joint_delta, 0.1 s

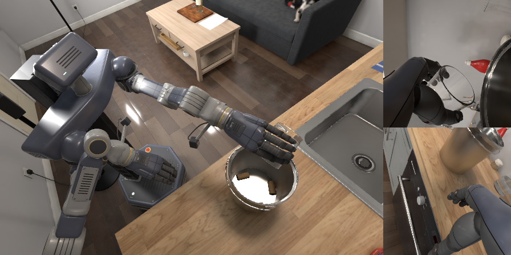R joints 69 102 -40 121 -84 105 -124, 363 -227 100, 0 0 -100, 100 0 0, 96, tips 15 -12 123, 21 106 124, 4 106 125, -13 107 122, -28 104 102. L joints -30 102 -30 27 7 -48 -17, 714 -188 272, 82 7 -57, -42 75 -51, 69, tips 16 -7 125, 21 -91 126, 4 -91 125, -12 -90 121, -28 -91 108. Torso joints 402. Camera 609 -433 728, -21 52 -83, 97 19 -13

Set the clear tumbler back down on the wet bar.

L498509518486487501579485t499480499i500511501m500503501r500503500
